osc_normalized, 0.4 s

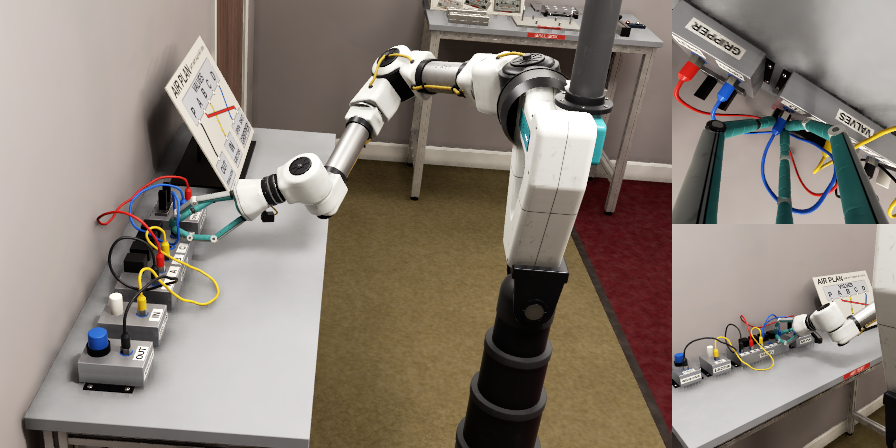R 686 -189 76, 90 5 -44, -6 100 -1, 11, tips 0 -21 199, 6 5 198, -5 5 198. Base. Camera 284 1251 894, 5 -88 -47, -99 -9 7

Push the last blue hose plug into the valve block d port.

[0.009, -0.033, 0.010, -0.032, 0.676, -0.014, 0.80, 0.000, -0.016, 0.002, 0.022, 0.009, 0.004, -0.027, 0.011, 0.002, 0.000, 0.000, 0.000]
